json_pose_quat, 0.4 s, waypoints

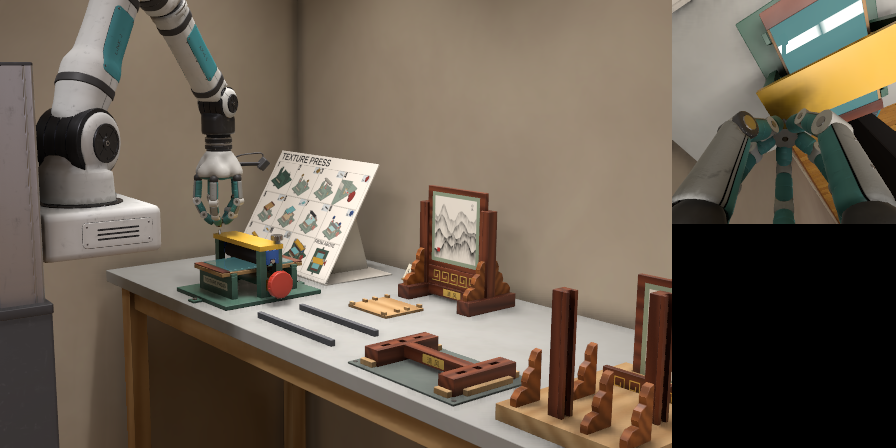R 456 251 157, 0 0 -100, -98 -22 0, 19, tips 0 -15 147, 16 -5 146, 11 15 147, -11 15 147, -16 -5 147. Base. Camera -465 -1582 494, 55 82 -17, 83 -56 0
{"arm": {"position": [0.456, 0.251, 0.157], "rotation": [0.001, 0.781, -0.624, -0.001], "gripper": 0.019, "thumb": [0.000, -0.015, 0.147], "index": [0.016, -0.005, 0.146], "middle": [0.011, 0.015, 0.147], "ring": [-0.011, 0.015, 0.147], "little": [-0.016, -0.005, 0.147]}, "base": [0.000, 0.000, 0.000]}

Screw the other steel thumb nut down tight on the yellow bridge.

{"arm": {"position": [0.456, 0.252, 0.150], "gripper": 0.005, "thumb": [0.000, 0.001, 0.138], "index": [-0.004, -0.002, 0.133], "middle": [-0.006, -0.001, 0.133], "ring": [0.003, -0.005, 0.132], "little": [0.003, 0.006, 0.134]}}
